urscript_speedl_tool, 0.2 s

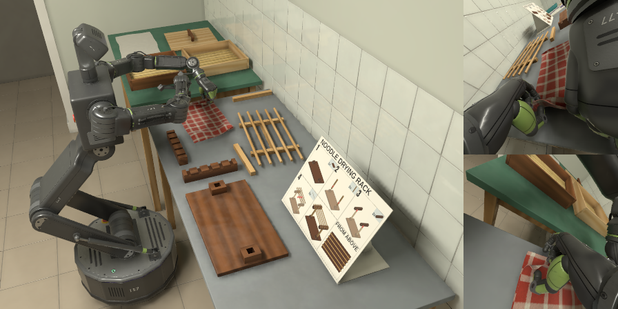R -299 1162 2024, 0 100 -4, -13 4 99, 28, tips 17 18 106, 16 77 107, 7 44 74, -10 40 66, -21 39 60. L -161 1151 2048, 7 98 -20, -68 19 71, 0, tips 18 -39 106, 19 -54 108, 7 -45 63, -10 -43 56, -22 -42 51. Base. Camera 1166, -2 59 81, 100 3 0

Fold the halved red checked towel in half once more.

speedl(in_tool([0.005, 0.028, 0.004, 0.00, 0.00, 0.00]), a=5) # right
rq_move(182) # right
set_thumb([0.000, 0.000, 0.000]) # right
set_index([0.000, 0.000, 0.000]) # right
set_middle([0.000, 0.000, 0.000]) # right
set_ring([0.000, 0.000, 0.000]) # right
set_little([0.000, 0.000, 0.000]) # right
speedl(in_tool([0.000, 0.000, 0.000, 0.00, 0.00, 0.00]), a=5) # left
rq_move(255) # left
set_thumb([0.000, 0.000, 0.000]) # left
set_index([0.000, 0.000, 0.000]) # left
set_middle([0.000, 0.000, 0.000]) # left
set_ring([0.000, 0.000, 0.000]) # left
set_little([0.000, 0.000, 0.000]) # left
set_base([0.000, 0.000, 0.00])
